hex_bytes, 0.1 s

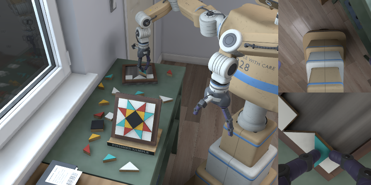R 6 833 1341, 0 100 0, 67 0 74, 11, tips 0 -14 147, 0 14 147. L 243 656 688, 0 100 0, -66 0 75, 126, tips 0 75 146, 0 -74 147. Base. Camera 1730, -2 60 80, 100 3 0

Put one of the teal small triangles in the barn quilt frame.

7FD81181F7FD7F57DCFFF800800800800800800800800800800800800000800800800800800800800800800
